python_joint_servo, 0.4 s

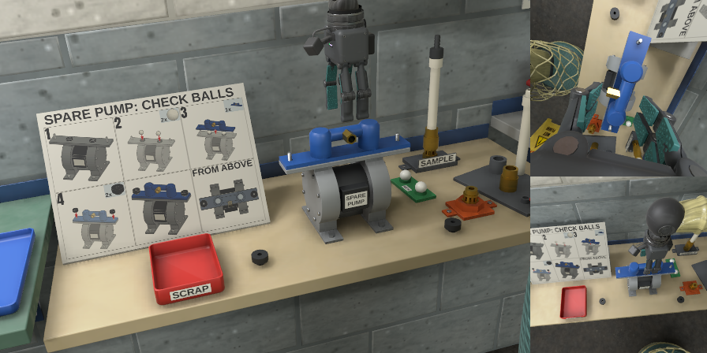R joints 121 12 83 98 121 86 -7, 599 182 1053, 0 0 -100, 100 0 0, 64. Torso joints 485. Camera -312 551 1406, 87 -19 -45, -25 -96 -8
arm.servo_j([2.117, 0.203, 1.454, 1.710, 2.103, 1.506, -0.115])
arm.gripper.move(0.064)
torso.move(0.485)

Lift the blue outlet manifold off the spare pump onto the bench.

arm.servo_j([2.094, 0.203, 1.429, 1.741, 2.074, 1.467, -0.091])
